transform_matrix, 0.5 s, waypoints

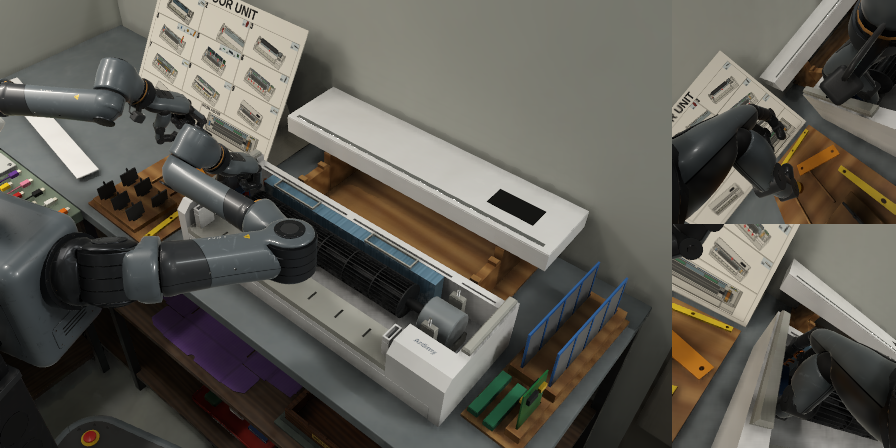R 548 -173 97, 2 4 -100, 88 -48 0, 38, tips 16 9 123, 27 83 125, 6 44 74, -13 40 66. L 577 -9 177, 7 3 -100, -83 55 -4, 22, tips 17 -20 108, 26 -73 109, 6 -44 75, -13 -40 67. Base. Camera -474 -869 1165, 66 30 -69, 41 -91 0
right matrix: 0.480 0.877 0.016 0.548 0.876 -0.480 0.037 -0.173 0.040 -0.003 -0.999 0.097; gripper: 0.038; thumb: 0.016 0.009 0.123; index: 0.027 0.083 0.125; middle: 0.006 0.044 0.074; ring: -0.013 0.040 0.066
left matrix: -0.548 -0.834 0.069 0.577 -0.834 0.551 0.034 -0.009 -0.066 -0.039 -0.997 0.177; gripper: 0.022; thumb: 0.017 -0.020 0.108; index: 0.026 -0.073 0.109; middle: 0.006 -0.044 0.075; ring: -0.013 -0.040 0.067
base: 0.000 0.000 0.000

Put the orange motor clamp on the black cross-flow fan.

right matrix: 0.480 0.877 0.015 0.547 0.876 -0.480 0.037 -0.173 0.039 -0.005 -0.999 0.183; thumb: 0.017 0.008 0.123; index: 0.027 0.084 0.125
left matrix: -0.418 -0.903 0.100 0.614 -0.904 0.424 0.051 -0.028 -0.088 -0.069 -0.994 0.074; index: 0.026 -0.072 0.109; middle: 0.006 -0.045 0.075
